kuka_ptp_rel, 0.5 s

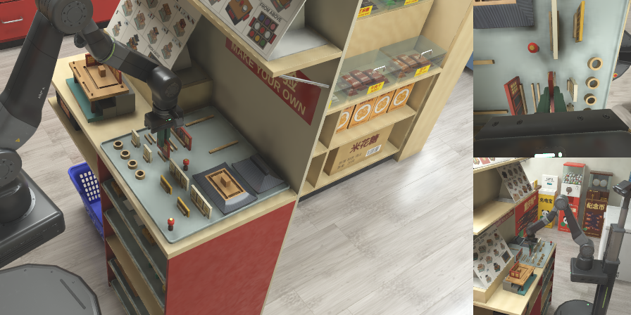R joints 5 40 90 -1 49 93, 536 -108 72, 0 -1 -100, -99 13 0, 7. Torso joints 487. Base. Camera -240 -1009 1179, 57 44 -69, 70 -70 12

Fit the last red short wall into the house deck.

PTP_REL {A1 -9.71, A2 -5.30, A3 -1.03, A4 0.21, A5 6.44, A6 -10.11}
GRIP(0.0)
